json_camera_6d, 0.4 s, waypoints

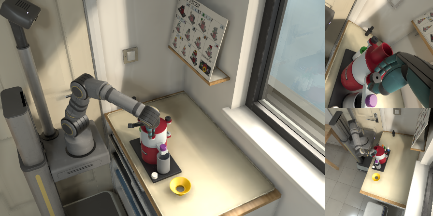R -49 110 1377, 1 78 62, 10 -62 78, 28, tips 12 19 104, 18 60 105, 4 60 105. Base. Camera 1177, 0 -78 -62
{"arm": {"position": [-0.049, 0.110, 1.377], "rotation": [-0.995, -0.054, 0.079, 0.095, -0.621, 0.778], "gripper": 0.028, "thumb": [0.012, 0.019, 0.104], "index": [0.018, 0.060, 0.105], "middle": [0.004, 0.060, 0.105]}, "base": [0.000, 0.000, 0.000]}

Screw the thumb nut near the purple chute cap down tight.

{"arm": {"position": [-0.050, 0.110, 1.377], "rotation": [-0.977, -0.134, 0.166, 0.213, -0.609, 0.764], "gripper": 0.005, "thumb": [0.013, 0.024, 0.103], "index": [0.018, 0.055, 0.105], "middle": [0.004, 0.058, 0.104]}, "base": [0.000, 0.000, 0.000]}
